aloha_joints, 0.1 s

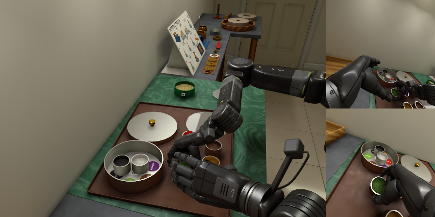R joints 94 35 -91 111 47 -81 111, 539 -78 46, 13 28 -95, 91 -41 0, 45, tips 15 6 124, 15 88 125, 6 44 74, -10 40 66, -22 39 60. L joints 51 36 -10 120 68 -70 61, 501 121 260, 13 -86 -50, -97 0 -24, 96, tips 15 12 123, 21 -106 124, 4 -106 125, -13 -107 122, -28 -104 102. Torso joints 225. Camera 565 547 676, 4 -84 -54, -100 -5 -1
[0.889, 0.628, -0.177, 2.096, 1.186, -1.228, 1.060, 1.00, 0.015, 0.012, 0.123, 0.021, -0.106, 0.124, 0.004, -0.106, 0.125, -0.013, -0.107, 0.122, -0.028, -0.104, 0.102, 1.633, 0.605, -1.594, 1.939, 0.815, -1.413, 1.934, 0.47, 0.015, 0.006, 0.124, 0.015, 0.088, 0.125, 0.006, 0.044, 0.074, -0.010, 0.040, 0.066, -0.022, 0.039, 0.060, 0.225]

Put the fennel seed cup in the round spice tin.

[0.889, 0.627, -0.176, 2.096, 1.186, -1.228, 1.060, 1.00, 0.015, 0.012, 0.123, 0.021, -0.106, 0.124, 0.004, -0.106, 0.125, -0.013, -0.107, 0.122, -0.028, -0.104, 0.102, 1.632, 0.604, -1.594, 1.938, 0.815, -1.413, 1.935, 0.45, 0.015, 0.008, 0.124, 0.015, 0.085, 0.125, 0.006, 0.044, 0.074, -0.010, 0.040, 0.066, -0.021, 0.039, 0.060, 0.225]
